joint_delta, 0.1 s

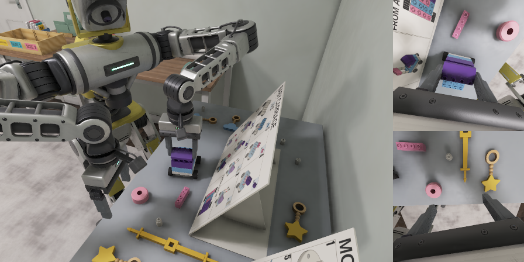R joints 123 53 -124 124 -78 74 29, 358 -210 112, 0 0 -100, 57 -82 0, 98. L joints 104 17 -103 109 -80 77 -145, 355 8 102, 0 0 -100, -82 -58 0, 63. Torso joints 308. Base. Camera 744 -332 574, -55 57 -61, 72 70 0

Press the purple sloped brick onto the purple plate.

L499498499498501503494490 B500500500
